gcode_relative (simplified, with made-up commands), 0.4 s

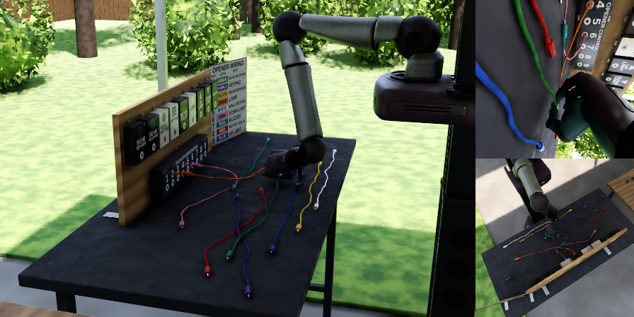R 433 -84 18, 4 -78 -63, 100 5 0, 1, tips 18 35 106, 18 58 108, 7 44 64, -10 41 57, -21 41 52. Base. Camera 82 1642 645, 26 -92 -31, -96 -27 0

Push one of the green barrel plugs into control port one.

G91 G1 X21.2 Y29.1 Z29.3 A0.5 B0.2 C13.7 S0.0
M100 (thumb) -0.5 -8.0 5.1
M100 (index) -1.8 6.9 6.0
M100 (ring) 0.3 1.0 -1.1
M100 (little) -0.5 1.2 -1.0
